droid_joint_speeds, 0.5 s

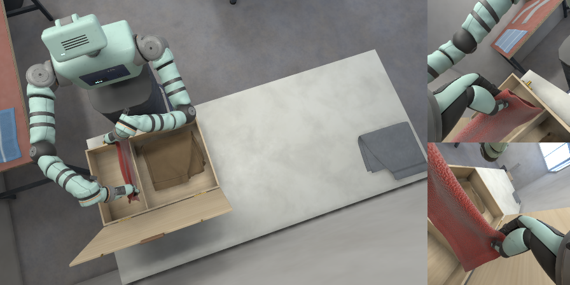R joints 89 34 -49 62 123 -89 -25, 619 -34 1061, 20 -1 -98, -1 100 -1, 1, tips 15 38 102, 17 52 106, 4 49 105. L joints 71 24 -31 113 118 -116 37, 384 -36 1062, 0 0 -100, -1 100 0, 0, tips 15 -32 104, 18 -45 106, 5 -41 104. Torso joints 235. Base. Camera 750 269 2243, -19 7 -98, 31 95 1

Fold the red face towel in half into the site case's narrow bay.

[0.00, 0.00, 0.00, 0.00, 0.00, 0.00, 0.00, 0.99, 0.000, 0.000, 0.000, 0.000, 0.000, 0.000, 0.000, 0.000, 0.000, 0.08, 0.14, -0.13, 0.01, -0.02, 0.25, -0.10, 1.00, 0.000, 0.000, 0.000, 0.000, 0.000, 0.000, 0.000, 0.000, 0.000, 0.000, 0.000, 0.001, 0.000]
